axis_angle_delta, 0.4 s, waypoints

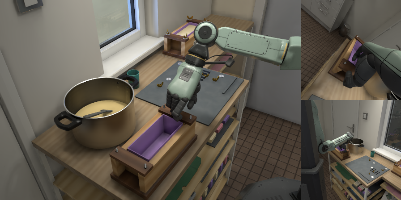R 508 -162 117, 5 -6 -100, 76 65 0, 28, tips 23 23 129, 22 89 131, 8 53 89, -14 48 79. Base. Camera 757 498 703, -17 -78 -60, -97 24 -4

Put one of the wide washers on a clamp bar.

position: -1.3 -8.7 3.9; rotation: 0.12 0.10 -0.99 6.9; gripper: 1.8; thumb: 0.0 0.5 0.0; index: 0.1 -0.6 0.0; middle: 0.0 0.0 0.0; ring: 0.0 0.1 -0.1
base: 0.0 0.0 0.0
